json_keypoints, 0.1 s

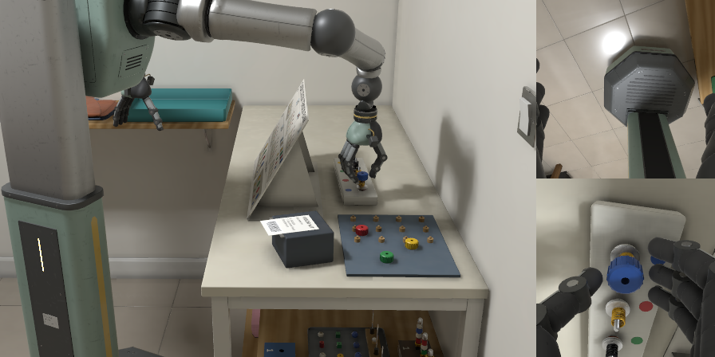R 418 -572 77, 0 0 -100, -62 79 0, 38, tips 0 -28 145, 23 26 147, 0 27 147, -23 26 147. L 454 171 112, 0 0 -100, 0 -100 0, 126, tips 0 76 145, 23 -74 147, 0 -74 147, -23 -74 147. Base. Camera -1171 -1075 721, 83 41 -37, 44 -90 -1
{"right": {"points": [417.7, -572.5, 196.9, 435.5, -595.0, 76.9, 400.0, -549.5, 77.0], "thumb": [0.0, -28.4, 144.8], "index": [23.0, 26.3, 146.7], "middle": [0.0, 27.1, 146.7], "ring": [-23.0, 26.1, 146.7]}, "left": {"points": [453.9, 170.5, 231.9, 453.7, 97.5, 111.9, 453.6, 243.6, 112.0], "thumb": [0.0, 75.7, 144.9], "index": [23.0, -74.1, 146.5], "middle": [0.0, -74.1, 146.5], "ring": [-23.0, -74.1, 146.5]}, "base": [0.0, 0.0, 0.000]}

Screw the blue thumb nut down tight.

{"right": {"points": [417.5, -572.7, 196.9, 443.5, -583.1, 76.8, 391.0, -561.2, 77.0], "index": [23.0, 25.8, 146.3], "middle": [0.0, 27.3, 146.8], "ring": [-23.0, 26.3, 146.8]}, "left": {"points": [454.0, 170.6, 231.8, 453.8, 97.6, 111.8, 453.7, 243.7, 111.9]}, "base": [-0.1, -0.1, 0.000]}
